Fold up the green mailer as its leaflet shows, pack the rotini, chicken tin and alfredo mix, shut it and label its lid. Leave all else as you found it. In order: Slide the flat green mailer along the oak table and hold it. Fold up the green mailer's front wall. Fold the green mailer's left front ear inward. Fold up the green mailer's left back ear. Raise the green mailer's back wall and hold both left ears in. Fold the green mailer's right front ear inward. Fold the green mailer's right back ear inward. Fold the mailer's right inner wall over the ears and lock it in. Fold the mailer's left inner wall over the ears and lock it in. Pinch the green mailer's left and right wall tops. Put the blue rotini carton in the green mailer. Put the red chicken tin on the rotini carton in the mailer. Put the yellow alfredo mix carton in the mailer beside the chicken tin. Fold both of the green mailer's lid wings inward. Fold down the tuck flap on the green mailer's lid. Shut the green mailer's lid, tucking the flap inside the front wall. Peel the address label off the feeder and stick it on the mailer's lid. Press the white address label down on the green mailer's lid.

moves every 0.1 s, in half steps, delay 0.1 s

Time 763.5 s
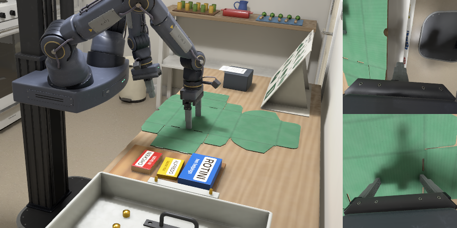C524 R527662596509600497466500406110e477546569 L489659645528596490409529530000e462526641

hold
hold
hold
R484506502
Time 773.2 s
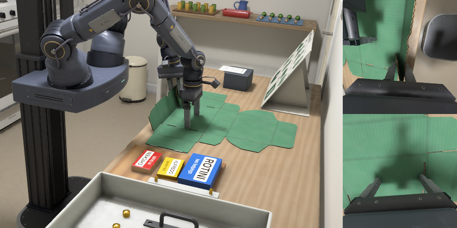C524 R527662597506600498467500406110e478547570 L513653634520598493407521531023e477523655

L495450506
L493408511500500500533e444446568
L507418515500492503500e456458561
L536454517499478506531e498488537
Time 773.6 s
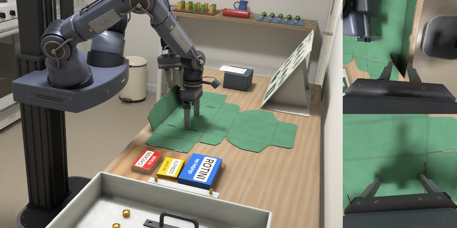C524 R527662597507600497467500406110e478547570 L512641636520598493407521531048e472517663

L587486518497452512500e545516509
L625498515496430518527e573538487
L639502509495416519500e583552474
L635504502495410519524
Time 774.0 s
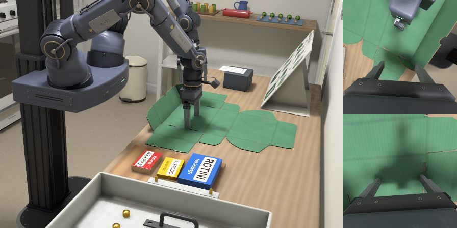C524 R527662597507600497467500406110e478547570 L532638639512599497401511492093e478519666

L618522495493404518500
L607544491494398515500
L589564487494402512500
L570574486495412509500
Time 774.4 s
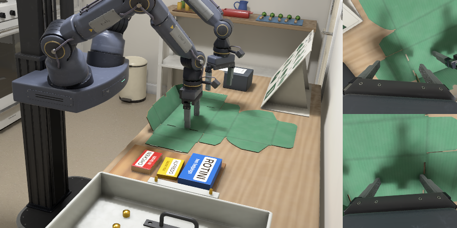C524 R527662597506600498467500406110e478547570 L556644638501600497429498429110e495534658

L547578486496432505500
L527568489500454503500
L512540493500478500500
hold
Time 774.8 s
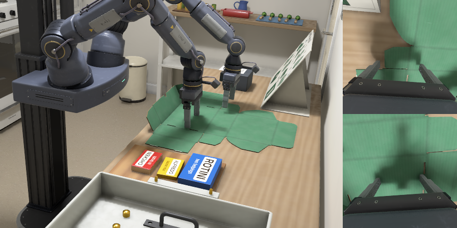C524 R527662597506600498467500406110e477547570 L565659636497600495467494406110e506551652

L499498498500500497500
hold
hold
hold
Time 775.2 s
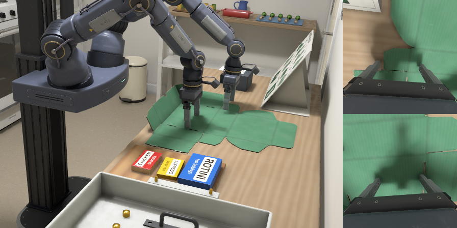C524 R527662597507600497467500406110e477547570 L565660636498600495468495406110e506553651

hold
L503510498500502500500
L505520494500504500500
L501516489
L497504487
L495500486
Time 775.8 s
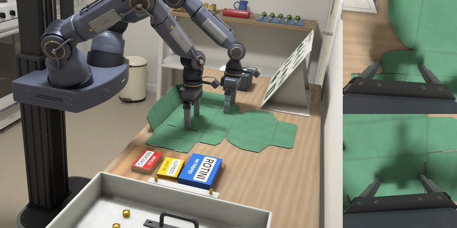C524 R527662597506600497467500406110e477547570 L566662634498600496466495406110e507555651

L495500491
L497496492e496500495
L497488492496502501500e497496500
L497476492492502503500
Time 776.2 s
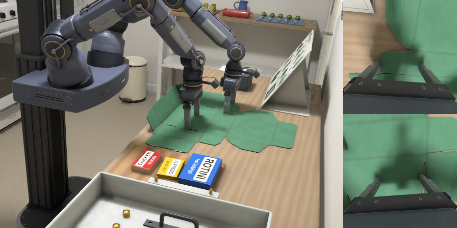C524 R527662597506600497467500406110e477547570 L566662633499600496466496406110e506555649

L495464491490500503500
L492448483484500505500
L486440475478504507500
L471444462474524505500
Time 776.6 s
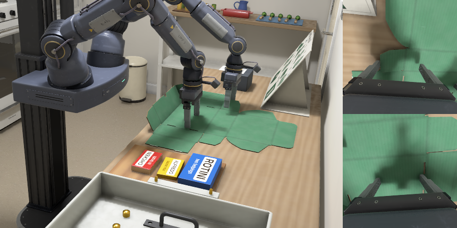C524 R527662597506600498467500406110e477547570 L566655632497599490466489406110e506551653

L452458454474546500500
L440480458479568493500
L433502466483586488500
L436524476486592488500e503490523
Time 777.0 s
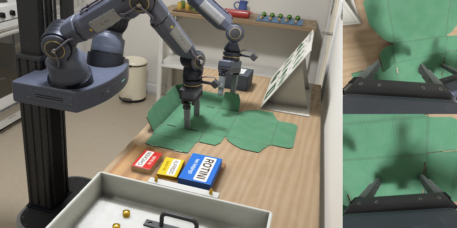C524 R527662597507600497467500406110e478547570 L560644628495598479441480422110e503541660

L443540481487594490500
L452554487491592492500
L461568495495592494500
L472580506502590496500
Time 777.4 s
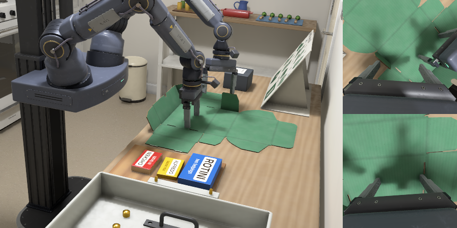C524 R527662597507600497467500406110e478547570 L552643624499597476406491467109e500536665

L487566500502584493500
L492544493507556492500
L497532492508530494500
L518498497
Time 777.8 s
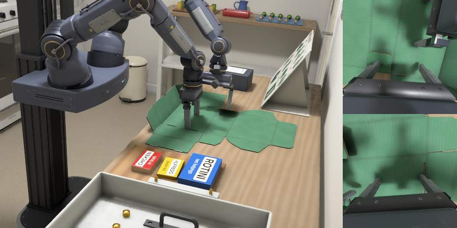C524 R527662597506600498467500406110e477547570 L548657624494598481404499527110e507544665

L545468506
L564460514508500497500
L566474523518500494500
L550496529522500493500
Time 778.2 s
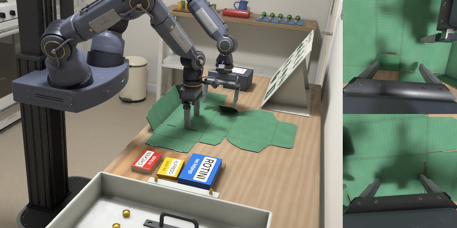C524 R527662597507600497467500406110e478547570 L556655625495599486406500535110e508546664

L533512536519500493500
L514512525514500495500
L506504511
hold
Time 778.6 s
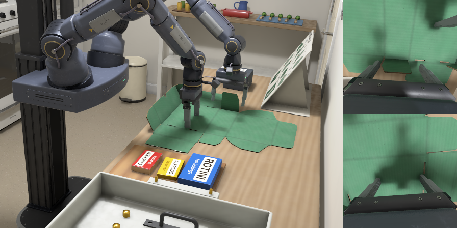C524 R527662597506600498467500406110e477547570 L564655631500600500406500535110e508550660

hold
hold
hold
L491500502498500497500e492492496
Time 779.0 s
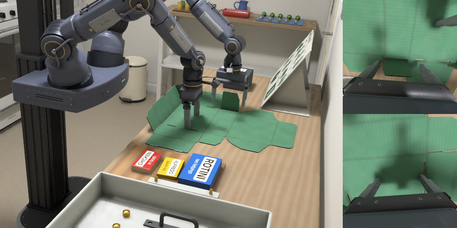C524 R527662597507600497467500406110e478547570 L564655631500600500406500535110e508550659

L485502504497500492500
L483504508495500491500
L485504507496500488500
L486498505493500481500
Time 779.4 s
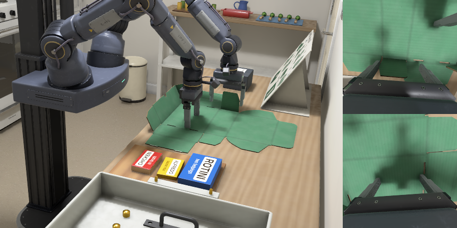C524 R527662597507600497467500406110e477547570 L562656631504600498406504535110e506547659

L481490505491500472500
L473482508490500470500
L466478508492500476500
L461474512499500496500
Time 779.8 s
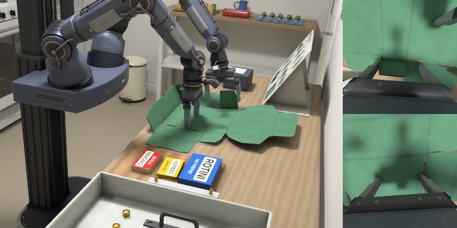C524 R527662598506600498468500405109e477547570 L559654632523597492409525533110e499538660

L459472512505500516500
L455472514510500530500
L452470517514500537500
L446472519516500541500
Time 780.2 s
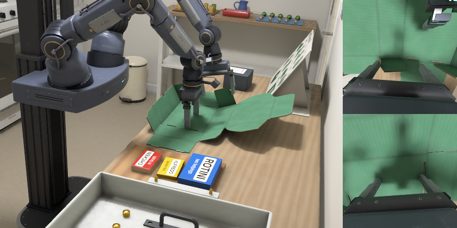C524 R526662598506600498469500405109e477547570 L553647634520598492408521533110e495532663

L443478518516500541500
L441488518515500539500
L441500518513500533500
L443512518507500522500e501502494
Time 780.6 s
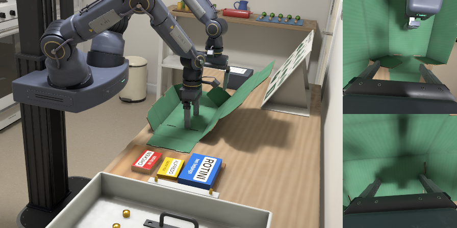C524 R526662598506600498469500405109e477547570 L543641636495600502406495534110e495531665

L451520518504500512480
L469524512501502502500
L485524507499502496467
L498522501498500497500
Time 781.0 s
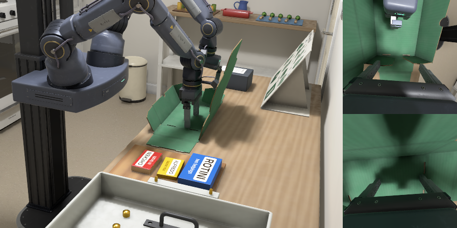C524 R526662598506600498469500405109e478547570 L535641639491600504406490534109e492529665

L504522499499500498460
L507522499499500496472
L507518499498500494473
L504516499498500494500
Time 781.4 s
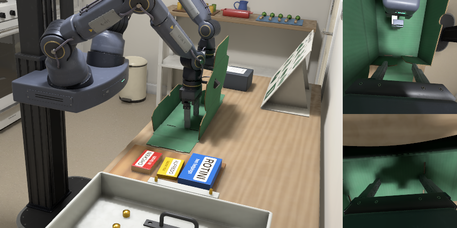C524 R526662598506600498469500405109e478547570 L536644638495600502406495534061e492529665

L500514500499500496500
L498514501500500497500
L498516501499500498500
L498516501
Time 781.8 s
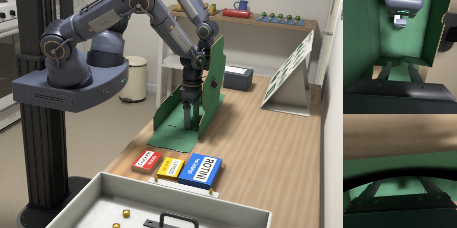C524 R526662598506600498469500405109e478547570 L538644638500600500406500534047e492529665

L498516501500500500500
hold
hold
R495474496e488484501
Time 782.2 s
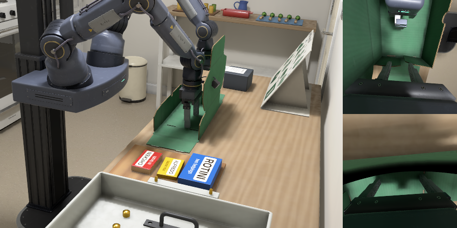C524 R526662598506600498469500405109e478547570 L538645638501600499406502534047e492528665

R490428497e467458493
R484406492497500500500
R469416476500500503500
R449432444502500506500
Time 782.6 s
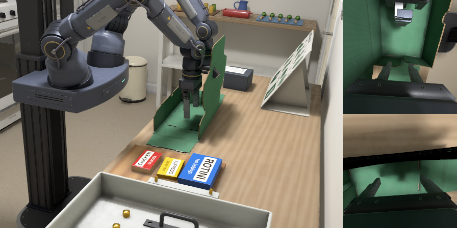C524 R525651597506600496468498405110e472540568 L538645638501600499406501534047e491528665

R432444421506500508500
R421462414506500508500
R414478418
R399492429
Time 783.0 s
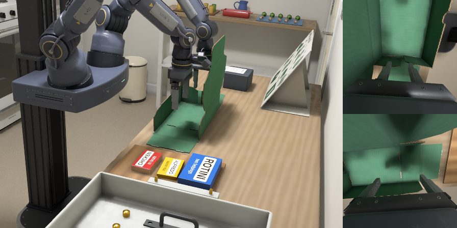C524 R512639582501600499468500405110e456531557 L538645638501600499406501534047e491528665

R384498435500500503500
R382502449
R399512461
R438540479e483504485
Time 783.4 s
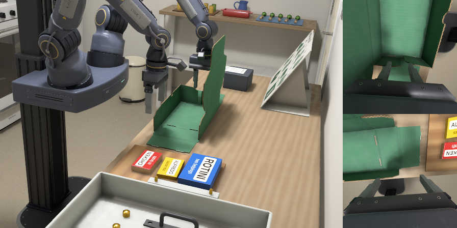C524 R490638569500600500468500405110e437523552 L538645638501600499406501534047e492528665

R479568489
R524568482
R557550469
R584524478
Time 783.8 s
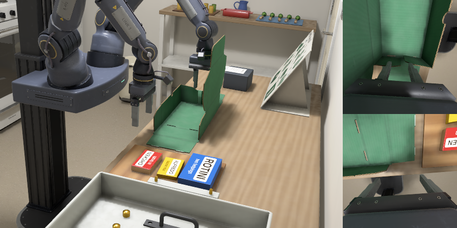C524 R484649564500600500468500405110e441527549 L538645638501600499406501534047e491528665

R598506503
R590502541
R569500576
R532500594
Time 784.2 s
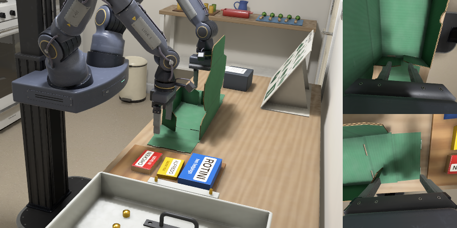C524 R502652564500600501469500405110e453535548 L538645638502600499406502534047e491528665

R502500594
R482498575
R477492546500500500490e499488516
R491456512e474480495
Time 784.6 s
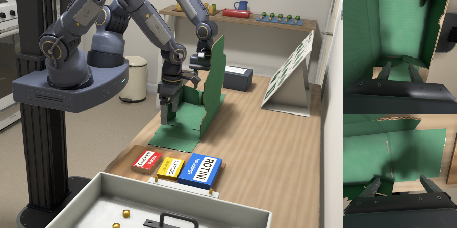C524 R505652582500600500468499405110e460534557 L538645638501600499406502534047e491528665

R509422483502500499462
R514428459504500495500
R509462443507500489480 L496514505
R506488417517502479500
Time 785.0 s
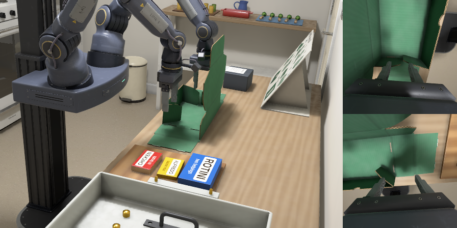C524 R505640580501600501468501405076e452529555 L538645638501600499406502534047e492528665

R507502398524502472500
R517514398522504470500
R534524416516504472500
R553538428513504475500
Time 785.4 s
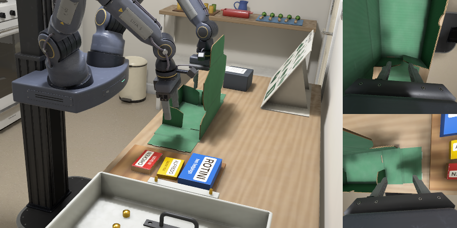C524 R508640560519597515468520407070e439531542 L538645638501600499406502534047e492528665

R570548431512504476500
R587550446513506480500
R593542466511506481500e533592452
R578530500511504484500e531572471
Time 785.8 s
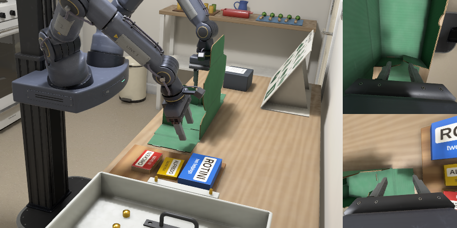C524 R522649546535591523470534411070e441546529 L538645638501600499406502534047e492528665

R554520527507504487500
R535510546504502489500
R514506550502502493500
R466502544498502497500
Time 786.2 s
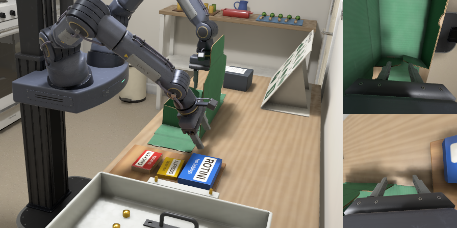C524 R534654549544585528471543414070e447557526 L538645638501600499406502534047e492528665

R425500537492502499500
R427496536484500502500
R453496541478500507500
R469494544475500507500
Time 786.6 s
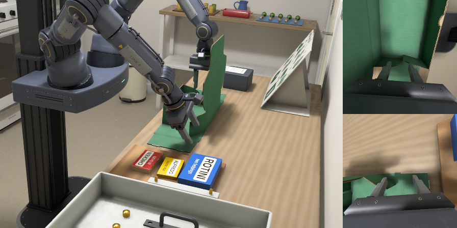C524 R524655557545586522471538412070e446547532 L538645638501600499406502534047e492528665

R476492544473500508500
R487492543472500506500
R502492542472500506500
R508492539472502506500
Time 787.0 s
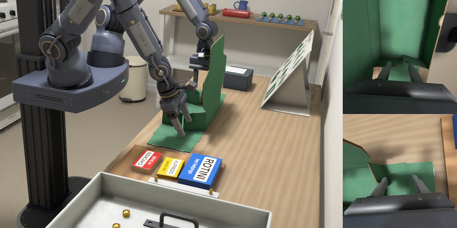C524 R519654565541591506469520407070e457532557 L538645638501600499406502534047e492528665

R509492538472502506500
R527492545477500500500
R550496555485500494500
R561500546493500491500
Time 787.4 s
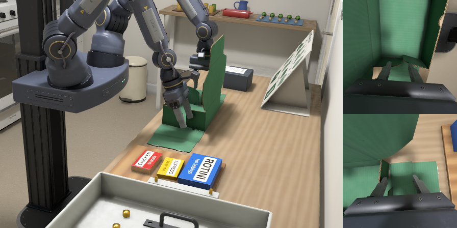C524 R522652573539591488468502405070e465528588 L538645638501600499406502534047e492528665

R551500526498500494490
R525466509500500500500
R492416499501500504468e440446448
R455406484507498509500e415436409
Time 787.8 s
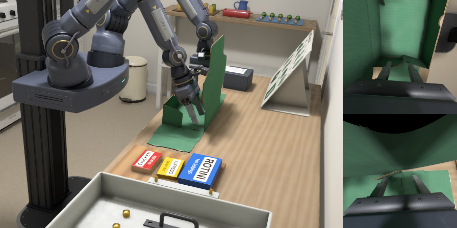C524 R532650580542590485468500405069e467530597 L538645638501600499406501534047e492528665

R429434464513498517461e416454385
R414466440521498524500e424478372
R410482420528498529474e428498368
R420496400532498531500 L496514508
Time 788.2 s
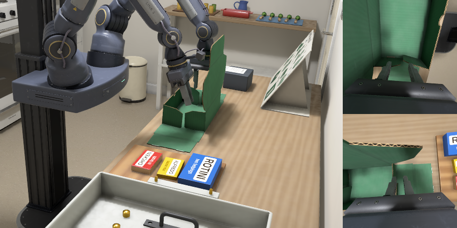C524 R519635573532594494468504405016e450519575 L538645638501600499406502534047e492528665

R438506386530496530500 L498514514
R455518386528494524500 L502514519
R461526394525494519500 L502514522
R470542415520496510500 L502514522
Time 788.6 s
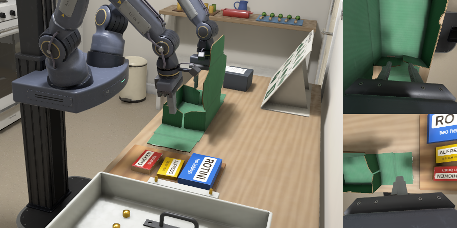C524 R506636550512598515469518407000e442525553 L539645639501600499406502534047e492528666

R477558437517498499500 L499514521
R487548467510500497500 L498514517
R494522489
hold
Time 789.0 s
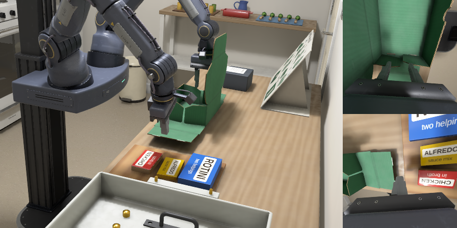C524 R501646536509596528470529409000e444535541 L539645641501600499406502535048e492528668

hold
hold
R504528512506502498500
R507558522512502496500
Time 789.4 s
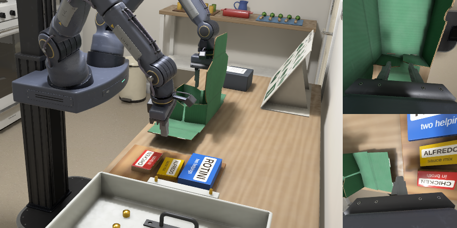C524 R501646536509596527470529409000e444535541 L540645641502600499406502535048e493528668

R507568525512500496500
R508550524509500495500
R509528531508500497500
R511502537508500497527
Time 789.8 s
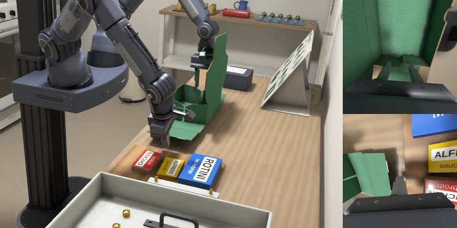C524 R503659540512593535470537412000e448544535 L540645641502600499406502535048e492528668

R512466539509500495500
R511436534512500496540 L492512503
R512420539508500497540 L492514499
R513418540498500501540 L492514496
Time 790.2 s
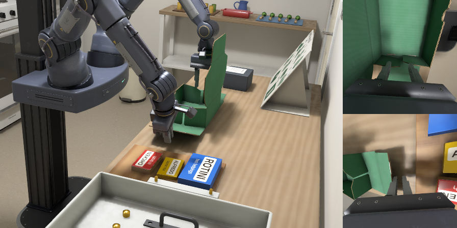C524 R505653547514590541471544415020e446542536 L539645641501600499406502534049e492528668

R514426545490500503535 L491516495
R514442545484500505531 L491516495
R515452549482500506500 L491516495
R519462554482500506500 L491518495
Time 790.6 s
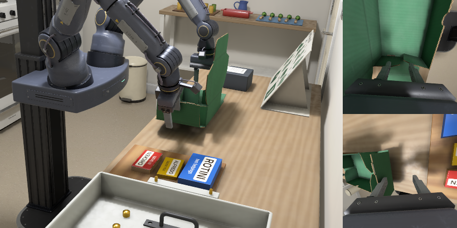C524 R508639555513592536470538412078e444532545 L539644640502600500406502534050e492528667

R525468574482500506500
R530480591486500505487
R533506598504500499500
R532532594519500493476
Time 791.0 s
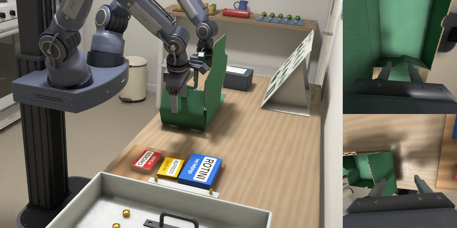C524 R512633567509596526469527409080e448526556 L538645639501600499406502534047e492528666

R526550576522500493500
R521558563512500496478
R511566537491500505500
R501578512469500512500
